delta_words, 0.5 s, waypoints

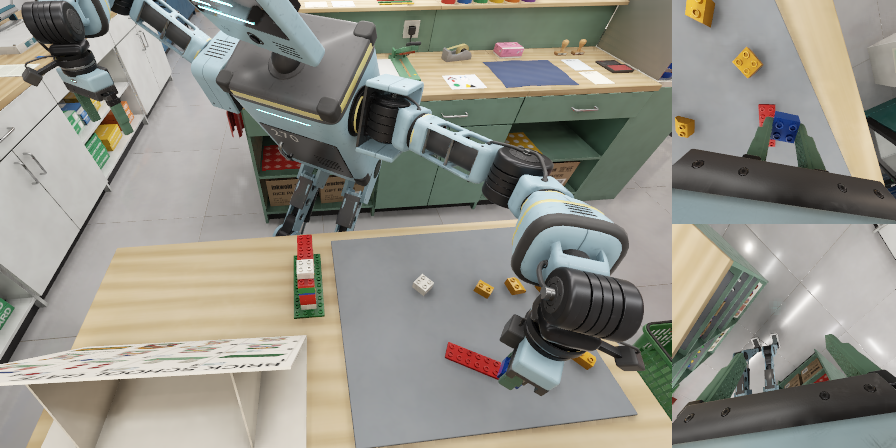R -534 405 702, 0 100 0, -87 0 49, 110. L 279 533 180, -1 100 -1, -58 -1 -81, 31. Base. Camera 625, 0 73 68, 100 0 0

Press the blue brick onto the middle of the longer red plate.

R right 0 L left 162 up 40 away 106 cw 23 close 30 B500500500
